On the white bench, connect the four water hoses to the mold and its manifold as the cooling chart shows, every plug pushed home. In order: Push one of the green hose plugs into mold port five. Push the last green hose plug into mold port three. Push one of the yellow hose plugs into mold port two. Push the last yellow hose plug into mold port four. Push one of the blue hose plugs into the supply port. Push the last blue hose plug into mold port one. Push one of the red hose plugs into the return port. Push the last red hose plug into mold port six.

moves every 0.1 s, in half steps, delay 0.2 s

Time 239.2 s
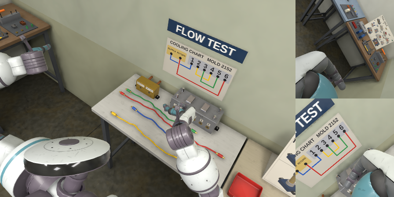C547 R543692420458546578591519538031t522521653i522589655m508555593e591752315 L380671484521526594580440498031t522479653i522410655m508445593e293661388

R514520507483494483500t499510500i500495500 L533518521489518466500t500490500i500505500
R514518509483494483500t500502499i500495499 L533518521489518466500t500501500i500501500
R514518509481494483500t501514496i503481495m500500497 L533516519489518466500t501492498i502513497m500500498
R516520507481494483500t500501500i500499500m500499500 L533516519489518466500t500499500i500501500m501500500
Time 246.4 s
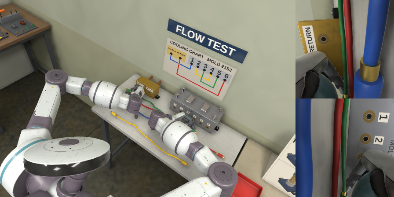C547 R581764438579548461547494588011t520536653i523580655m508554593e588714342 L488765512443548567426506433012t520465653i523419654m509445593e389716475

L502506500
Rt502504500i501494500 Lt502495500i500503500
Rt502504500 L500506502t502495500i500504500
R502506500i501493499
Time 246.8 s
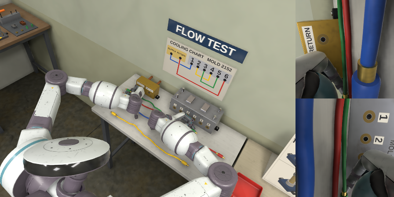C547 R581764438579548462547494588007t520540653i523579655m508554593e588714342 L488765511443548567426506433008t519461653i523420655m509445593e389716475

Rt502504500i501492499 Lt502495500i501505500
Rt501504500i501492499 Lt502495500i501506500
Rt502504499i501493498m500500499 Lt502498500i501507500
Rt502511496i502486495m500500496 Lt502495498i501507498m500500499
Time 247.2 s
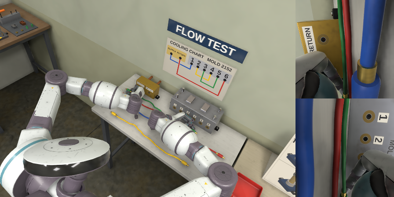C547 R581764438579548462547493588003t520542653i523576656m508554593e588714342 L488765511443548567426506433003t520457654i523422656m509445593e389716475

Rt503518493i503480492 L498506504t502488496i502513495m500500496
R502502498t503519493i504479492m500500496 L498500502t503480493i503520492
R500494496t503518494m500500496 L496490498498502500500i503521492m500500496
R494478490498496502500m500500496 L492470488498506500500i503519493m500500496
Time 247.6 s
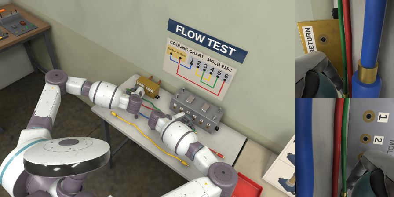C547 R581764438579548462547493588000t520544652i524574655m509554589e588714342 L488765512443548567426506433001t520456653i524425655m509445590e389716475

R485458483500492500500t502515495i502483494m500500496 L483446477500510500500t504487496i502512496m500500496
R483444475502484502500t502509497i501490497m500500496e515466463 L490438462498518498500t504492498i501507498m500500496e458468496
R485440469500476506500t501507498i500492498m500500496e524460439 L510444448492528496500m500500496e466468493
R493450470500472508500t501509498i501491498m500500496 L530456443490532496500t504489497i501509497m500500496e476476495
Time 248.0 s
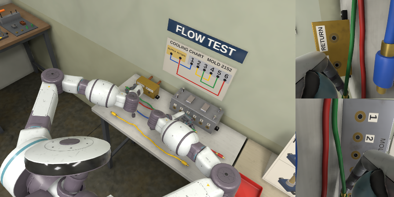C547 R579756435581549467541494591001t521543653i524573655m509554584e590709337 L487756507450549571421506439000t519456653i524425654m509445585e382712474

R503468476500470512500t502512497i502489497m500500496 L544468444488534496500t504487496i502512496m500500496e486482497
R509480480501470514500t502514496i502487496m500501497 L550478448486536497500t504485496i502514496m500500496e486490499
R509482482501468514500t502516495i502485495 L550480448486536497500t504483494i502516495m500499497e488492498
R509480482500468512500t502518494i503483494 L550480446486536497500t505481494i503517495e492490498
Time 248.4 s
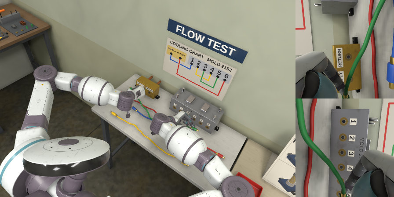C547 R579748430582555485520496598001t521542653i524573655m509555579e596705319 L496748495470557577408504461001t519456653i524425654m509445580e378708474

R509478480500468512500t502520493i503481493 L554480446488536494500t505481493i503518494e500488498
R511486480500466510500 L560488444490536494500e510496500
R515488483502466510500 L570490441494538496500e516498503
R517494483502466508500 L576496439498540496500e528502503
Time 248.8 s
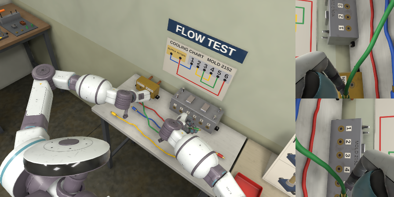C547 R580744427579561505496497600001t520543653i524573655m509556579e599703300 L508745483492563577401504486000t519455653i524425655m509444579e378706473

R519496483504466504500 L580498439500538496500e534502505
R519496483504466502500 L582500441502536494500e544506504
R521502483504466500500 L584508441504536494500e550512504
R524502487506466498500 L588512442508536496500e556512504
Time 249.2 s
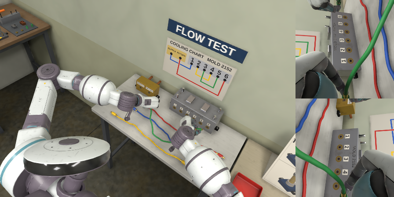C547 R583743425574563523475495597001t520543653i524573655m509556579e599704285 L524744471512564576401506511000t519455652i524425655m509444579e383706474

R524506487506466498500 L590514444510534496500e558516504
R525510487506466496500 L588516444512532494500e560518502
R527512487508466494500 L588516444512532494500e562518500
R528514489508466492500 L588518446512532494500e562518498
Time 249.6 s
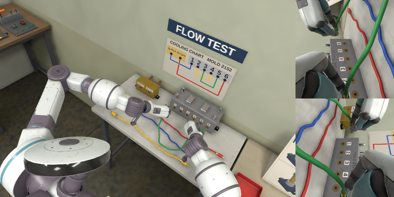C547 R588744422566560545449493585001t520543653i524573655m509556579e597707266 L546746457536557574408508539000t519455652i524425655m509444579e399709475

R528514489508466492500 L588520448512532494500e562520496
R528514491508470492500 L573530463508526496500e554526494
R526514493508474492500 L551546486504516498500e534534497
R520512495506480494500 L534544509502508498500e520530497
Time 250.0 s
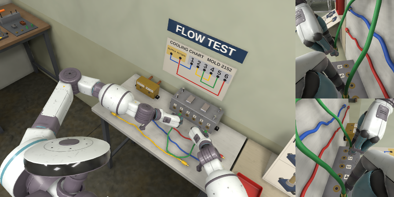C547 R593747421557553563429493570001t520543653i524573655m509556579e594707257 L564750446553550569419507558000t519455652i524425655m509444579e412713474

R514506497506486496500t503517494i503484494 L523530521e512520498
R508502498504492496500t503515495i503486495 L515510517e508510498
R504502498t502509497i501492497 Lt506487496i502512496e502504500
Rt502509498i501493498 Lt506492498i501507498
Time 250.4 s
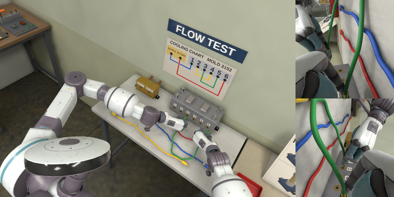C547 R596748420551548571421493561001t520543653i524573655m509556579e594705254 L570757449555549567421507560000t519455652i524425655m509444579e415717473

L500500500
Lt504492498
hold
hold
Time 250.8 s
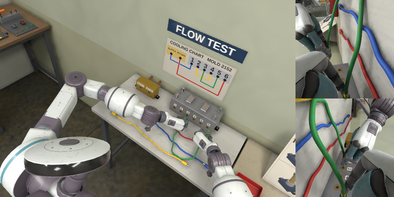C547 R596748420551548571421493561002t521543653i524574655m509556579e594706254 L570756449556549567421507561002t522456653i524424655m509444579e415717473

hold
L500500500500502500500
L498502506500512500500
L496502512500520500500
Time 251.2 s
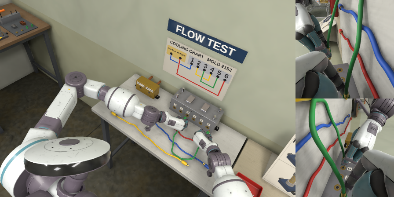C547 R596748420551548571421493561002t521543653i524574655m509556579e594706254 L570757449556549567421507561002t522457653i524424655m509444579e415717473

L501500516500514500500t501490497i501509497
L505500514t501488497i501511497
L508502512t501490497i501509497
L510500512t502491497i501508498
